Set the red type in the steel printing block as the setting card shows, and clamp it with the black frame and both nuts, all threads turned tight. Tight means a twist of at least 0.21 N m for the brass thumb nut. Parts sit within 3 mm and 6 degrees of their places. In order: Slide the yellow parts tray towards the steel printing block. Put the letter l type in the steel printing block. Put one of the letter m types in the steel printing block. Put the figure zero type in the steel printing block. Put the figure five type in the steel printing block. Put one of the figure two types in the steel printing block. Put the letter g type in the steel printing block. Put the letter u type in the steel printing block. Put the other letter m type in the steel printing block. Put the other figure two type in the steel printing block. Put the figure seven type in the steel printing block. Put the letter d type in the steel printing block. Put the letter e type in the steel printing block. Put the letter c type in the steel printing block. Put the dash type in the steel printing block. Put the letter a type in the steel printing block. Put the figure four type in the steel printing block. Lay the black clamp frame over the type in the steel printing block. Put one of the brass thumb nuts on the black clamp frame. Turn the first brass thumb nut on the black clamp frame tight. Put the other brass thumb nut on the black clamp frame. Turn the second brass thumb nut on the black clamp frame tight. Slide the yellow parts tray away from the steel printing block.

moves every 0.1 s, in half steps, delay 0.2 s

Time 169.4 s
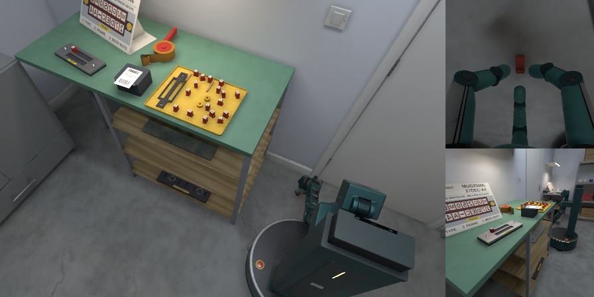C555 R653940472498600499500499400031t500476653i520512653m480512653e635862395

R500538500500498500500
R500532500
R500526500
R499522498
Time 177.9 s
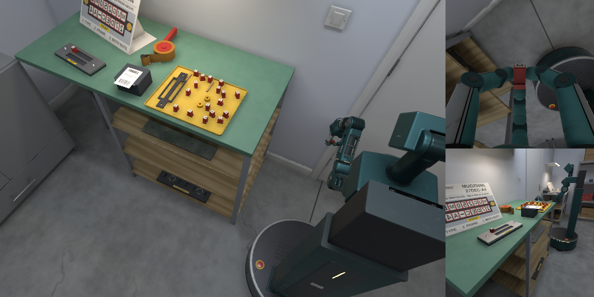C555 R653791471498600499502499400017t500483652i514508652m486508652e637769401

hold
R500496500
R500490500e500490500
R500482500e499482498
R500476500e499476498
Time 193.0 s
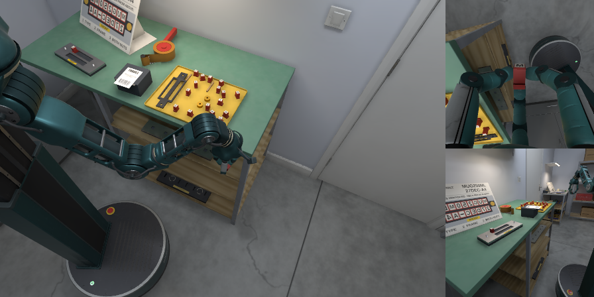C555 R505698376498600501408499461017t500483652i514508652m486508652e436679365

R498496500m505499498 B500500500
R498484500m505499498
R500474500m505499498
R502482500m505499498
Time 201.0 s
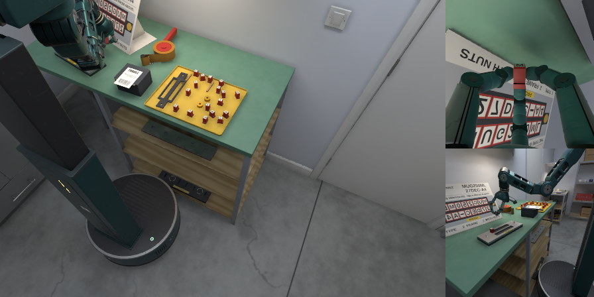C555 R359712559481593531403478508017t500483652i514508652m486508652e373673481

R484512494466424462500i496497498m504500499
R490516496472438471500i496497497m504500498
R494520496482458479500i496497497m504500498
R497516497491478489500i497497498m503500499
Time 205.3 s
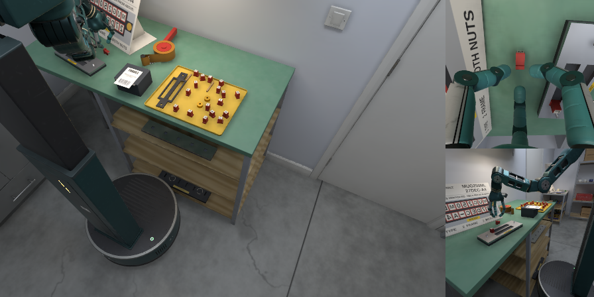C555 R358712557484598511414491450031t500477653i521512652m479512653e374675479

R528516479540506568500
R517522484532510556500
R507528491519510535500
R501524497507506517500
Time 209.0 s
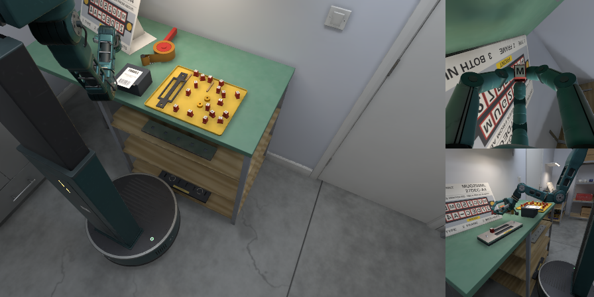C555 R358707561449526582468406510016t500483652i515509652m487507652e387691451

R494496507478564570500t500504498i497495497m500499499
R495502504476562571500i497495497
R496506500475560569500i497496498m500499500
R497506497473560568500t500503499i497496498m500499500
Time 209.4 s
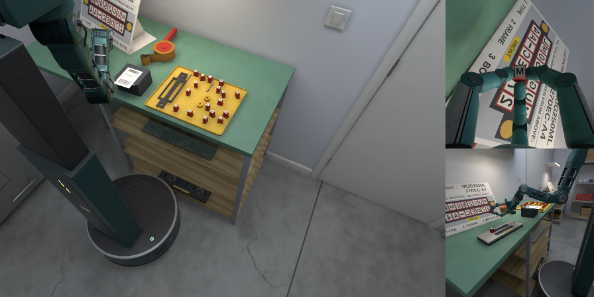C555 R357706563480522595529408527016t500483652i514508652m487507651e385691449

R498508494469560570500i497496498m500499500
R497508493470558572500i497495498m500499500
R495508489469556570500t500504498i497496498m500499500
R499508487466556569500i497496498m500499500
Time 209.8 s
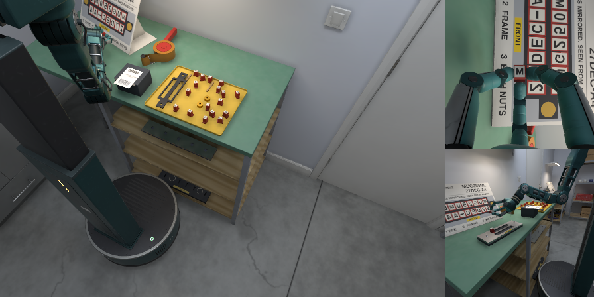C555 R357708562507541591581444518016t500483652i514508652m487508652e383691450

R499508487464558569500i497496498m500499500
R501510487463558570500i497496498m500499500
R502510488464556568500i497496498m500499500
R502510488465554565500i497496498m500499500
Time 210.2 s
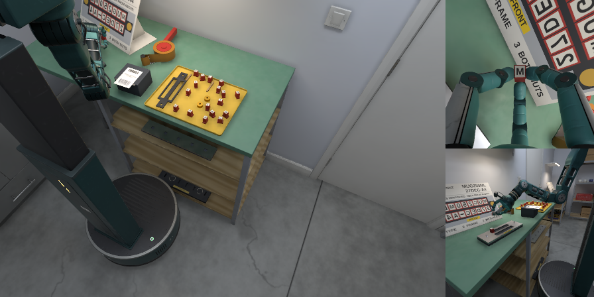C555 R357711558513573567598500481016t500484652i515508652m487508652e382690454

R501514491473542549500i497495498m500499500
R500518496483528531500i497495498m500499500
R501514497492514517500t500503499i497496498m500499500
Ri497496498m500499500
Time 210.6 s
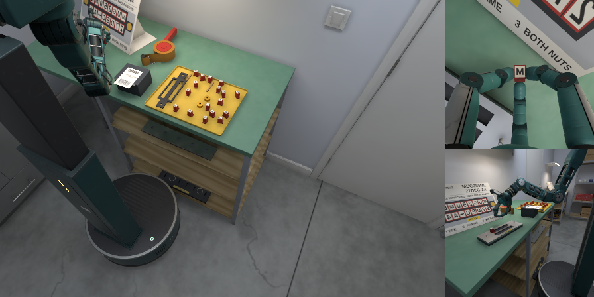C555 R357715556503586550584525452016t500484652i515508652m487508652e382689457

Ri497496498m499499500
Ri498496499m499499500
R500504500i498496499m499499500
R500520496499500498500i498496499m500499500
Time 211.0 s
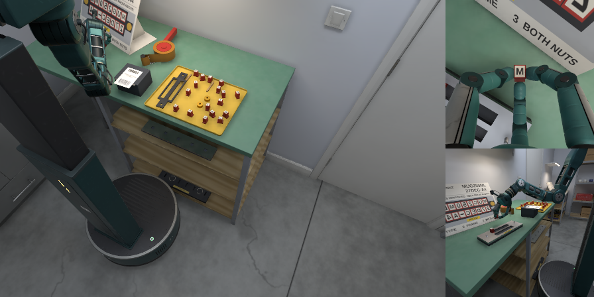C555 R357715556503587550584525452016t500483652i515508652m487508652e383689456

R499536492i497497498m503498499
R499538492i497497498
R498532496i497496498m501499499
R500524500i497496499
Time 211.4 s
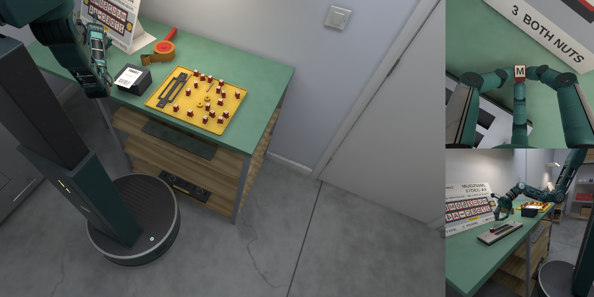C555 R357722555503587550584524452015t500483652i515509652m488507652e383690454

R500518500i497496499
Ri497496498
Ri497496498
Ri498496498
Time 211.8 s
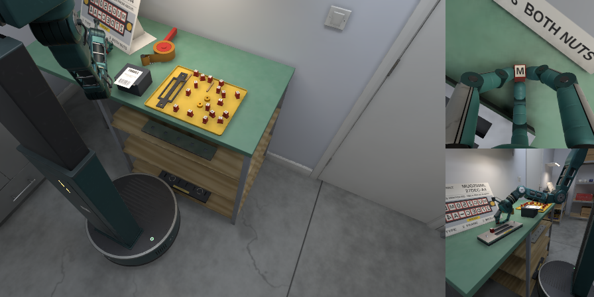C555 R357725555503587550584524452015t500483652i515508652m488507651e383690453

Ri498496498
Rt500502499i498497499
Rt500501500i499499500
Rt500499500i501500500m499500500
Rt500499500m499501500
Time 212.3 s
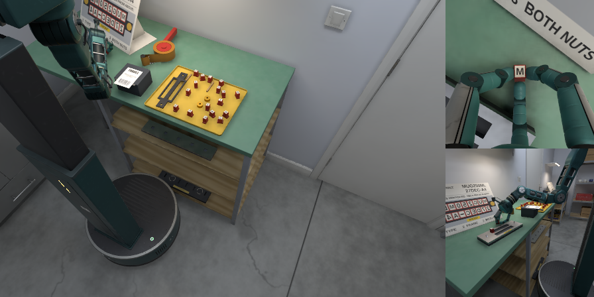C555 R357725555503587550584524452016t500483652i515509652m488507651e383690453

Rt500498500i502501500m498501500
Rt500497500i502501500m497502500
Rt500494500i505503500m494504501
Rm494504501
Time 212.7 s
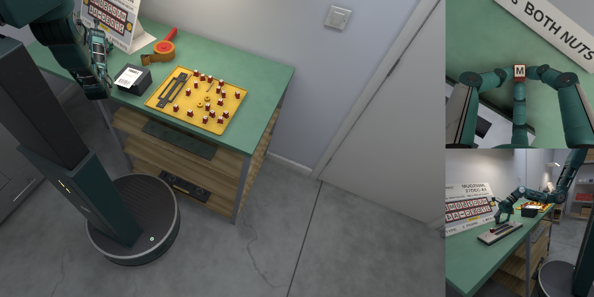C555 R357725555503587550584524452020t500481652i517510652m486508651e383690453

Rm495503501
Rm496502501
Rm496502501
Rm495503501
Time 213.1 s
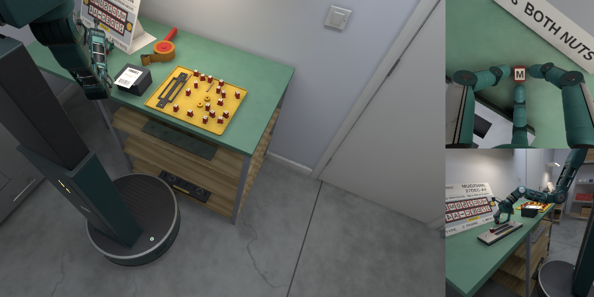C555 R357725555503587550584524452031t500476652i521512652m481511651e383690453

hold
Rm495503502
Rm495503502
Rt500502500i499499500m498501502
R501492493t500503499i496498499m501499500
R501476487t500504499i495497498m503498499
R499450487498502501500t500500501i500500501m501500500
R499434492491506504500t500499501i502501501
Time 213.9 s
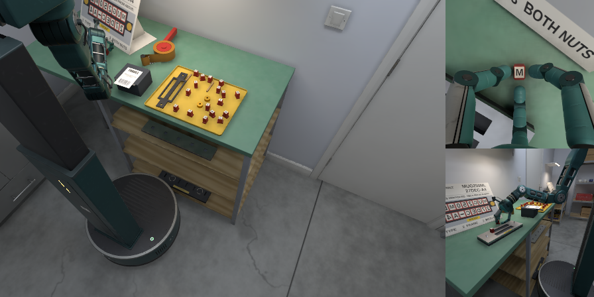C555 R357723553503587550584524452026t500478652i518510651m481511652e383690453

R502436506468520511500
R507448521445538519500
R509460531441554519500
R510476533446560512500
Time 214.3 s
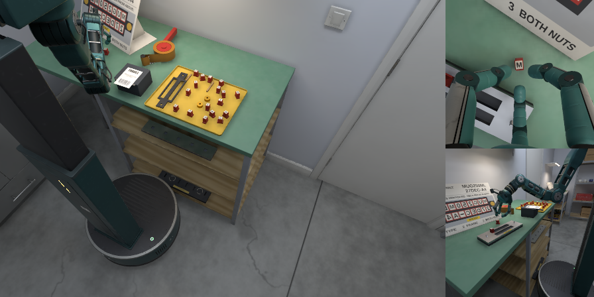C555 R357710553502596529574518435029t500478653i520511652m481511652e381684466

R507504521466544506500
R502526506484524503500
R499524498494510501500
hold
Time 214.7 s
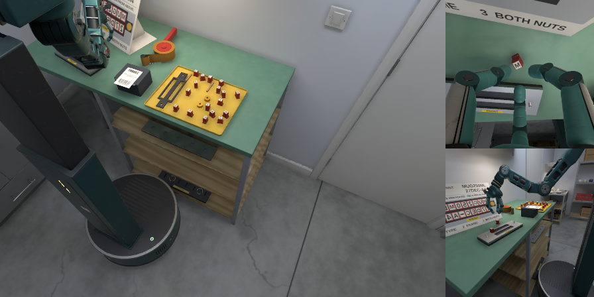C555 R359711557500600499547499412029t500478653i520511652m481511652e379675480

hold
hold
hold
hold
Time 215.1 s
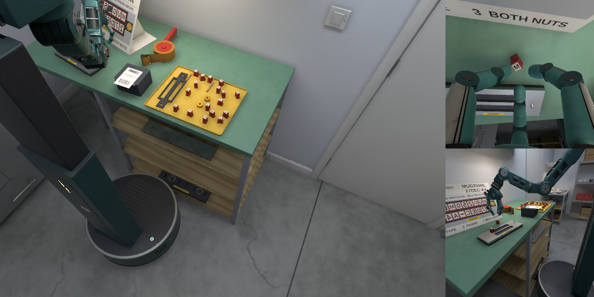C555 R359711557500600499546499411029t500478653i520511652m481511652e378675480

R502520499
R502540499500502500500
R502544499
R500538500
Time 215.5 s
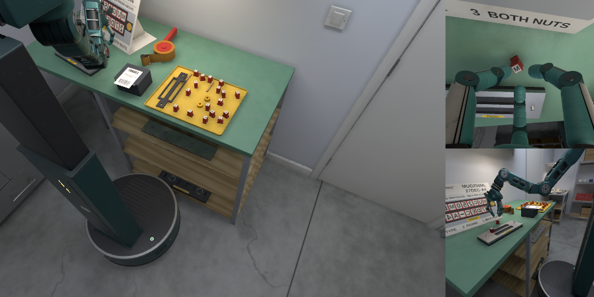C555 R359715557500600499546499411029t500478653i520511652m481511652e379676479

R500530500
R500524500
R499514498
R500504500
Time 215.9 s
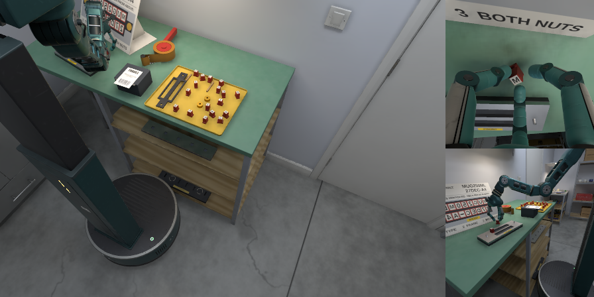C555 R359723557500600499546499411029t500478653i520511652m481511652e379677478

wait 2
Rt500503500i498499500m502499500
Rt500505500i493496500m507496500
Rt500505500i491495500m508495500
Rt500505500i495497500m504498500
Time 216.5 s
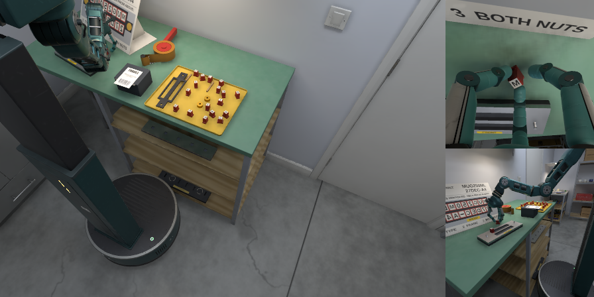C555 R359723557500600500546499411021t500481653i516509653m484509653e379677478

Rt500502499i499499499
Rt500505497i497498497m506497496
R500498500
R500484500m506497497
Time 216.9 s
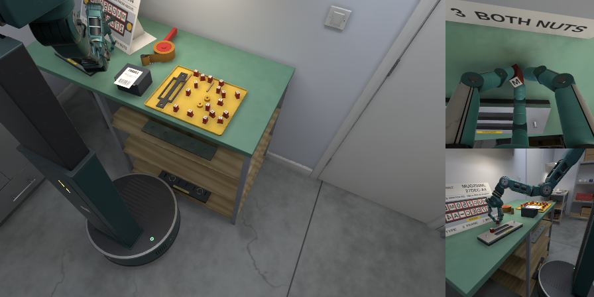C555 R359723557500600500546499411017t500482653i512507651m485509653e379677478

R500468500502498499500
R497454499504488494500
R497448497506472484500
R493462499509446470500
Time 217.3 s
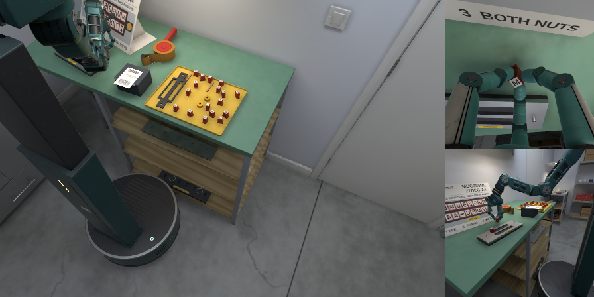C555 R359717557502600501549500413015t500482652i510506650m485509652e378677478

R488482498511426459500
R486492497511418454500
R486494497511416454500
R484494498512414456500
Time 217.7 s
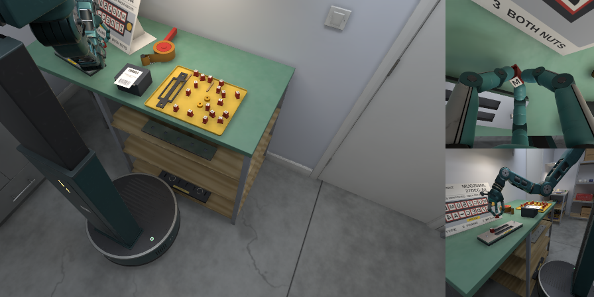C555 R357711557529594520587483454015t500482652i510506650m485509652e374676478

R482496499510414457500
R482498499508414457500
R480498500507414460500
R478498500505414461500
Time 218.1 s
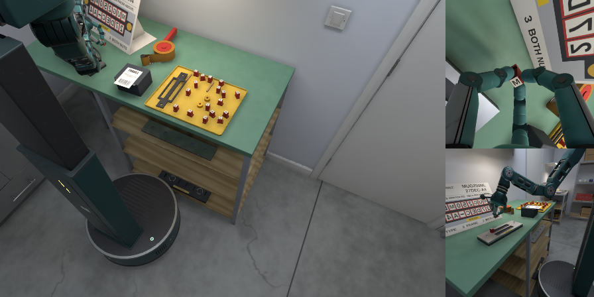C555 R354710557536582545591458504015t500482652i510506650m485509652e371678474

R478500500505414461500
R477500501506412463500
R476498499506410463500
R475498498506410463500
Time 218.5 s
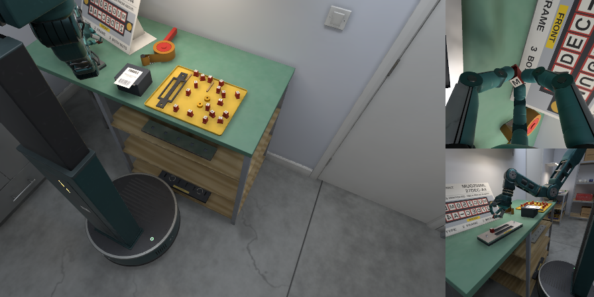C555 R348710558520570568554434552015t500482652i510506650m485509652e371680471

R475498498507410465500
R475496498505410465500
R475494498505410465500
R474494496506410467500
